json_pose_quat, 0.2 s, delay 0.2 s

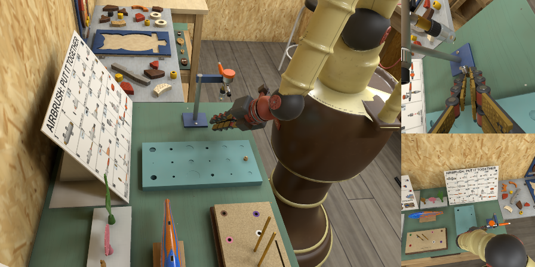R 454 116 63, 45 -55 -71, -78 15 -61, 5. Base. Camera 635 855 713, -13 -72 -68, -99 9 10
{"arm": {"position": [0.454, 0.116, 0.063], "rotation": [0.026, -0.529, 0.757, -0.383], "gripper": 0.005}, "base": [0.000, 0.000, 0.000]}

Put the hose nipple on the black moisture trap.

{"arm": {"position": [0.420, 0.087, 0.061], "rotation": [-0.029, -0.618, 0.570, -0.542], "gripper": 0.000}}
